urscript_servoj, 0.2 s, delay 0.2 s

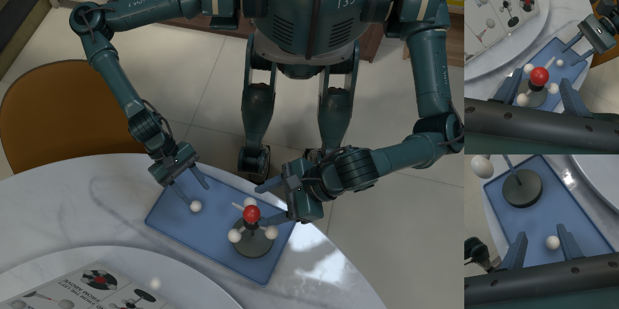R joints 62 76 -78 115 -91 38 -17, 462 -247 95, 43 51 -74, 77 -64 0, 48. L joints 66 13 -49 85 -103 75 -22, 529 -75 235, 14 -73 -67, -98 -18 -1, 60. Torso joints 333. Base. Camera 787 -62 967, -45 -11 -89, -12 99 -6
servoj([1.0902, 1.3315, -1.3622, 2.0132, -1.5845, 0.6715, -0.2952]) # right
rq_move(144) # right
servoj([1.1444, 0.2270, -0.8474, 1.4901, -1.7892, 1.3139, -0.3830]) # left
rq_move(115) # left
set_torso([0.333])
set_base([0.000, 0.000, 0.0000])

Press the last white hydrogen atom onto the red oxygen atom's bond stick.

servoj([1.0162, 1.3616, -1.4011, 2.0379, -1.8197, 0.5459, -0.0317]) # right
servoj([1.1446, 0.2272, -0.8477, 1.4911, -1.7896, 1.3140, -0.3821]) # left
set_base([0.000, 0.000, 0.0001])
